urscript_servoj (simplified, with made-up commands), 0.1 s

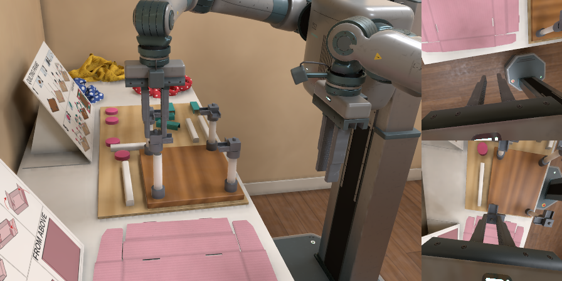R joints 104 -14 -101 57 -71 86 -21, 624 198 208, 0 0 -100, -100 1 0, 27. L joints 85 95 -65 141 106 -102 47, 313 449 221, 0 0 -100, -2 -100 0, 31. Torso joints 694. Base. Camera 713 1100 640, -21 -87 -45, -97 22 4
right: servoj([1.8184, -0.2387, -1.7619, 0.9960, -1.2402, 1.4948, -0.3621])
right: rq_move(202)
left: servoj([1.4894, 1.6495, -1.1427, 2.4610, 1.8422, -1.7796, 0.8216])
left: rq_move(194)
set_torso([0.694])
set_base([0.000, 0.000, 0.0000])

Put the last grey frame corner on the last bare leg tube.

right: servoj([1.8142, -0.2392, -1.7641, 0.9961, -1.2440, 1.4900, -0.3618])
right: rq_move(255)
left: servoj([1.4889, 1.6519, -1.1438, 2.4599, 1.8413, -1.7780, 0.8181])
set_base([0.000, 0.000, 0.0002])
